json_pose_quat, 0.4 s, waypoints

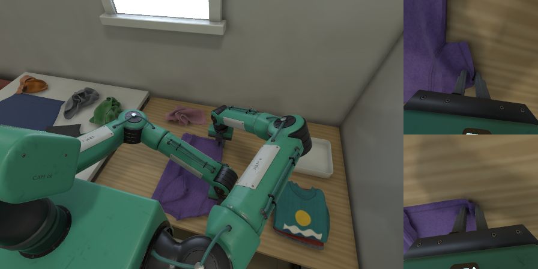R 665 -155 14, 0 0 -100, 0 -100 0, 18. L 369 -236 14, 0 0 -100, -1 -100 0, 19. Base. Camera 35 -288 871, 60 22 -77, 28 -96 -5
{"right": {"position": [0.665, -0.155, 0.014], "rotation": [0.002, -1.000, 0.003, -0.001], "gripper": 0.018}, "left": {"position": [0.369, -0.236, 0.014], "rotation": [0.002, 1.000, -0.005, 0.002], "gripper": 0.019}, "base": [0.000, 0.000, 0.000]}

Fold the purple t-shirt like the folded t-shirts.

{"right": {"position": [0.665, -0.150, 0.011], "rotation": [0.001, -1.000, 0.003, 0.003], "gripper": 0.007}, "left": {"position": [0.369, -0.229, 0.011], "rotation": [0.003, 1.000, -0.005, 0.001], "gripper": 0.006}}
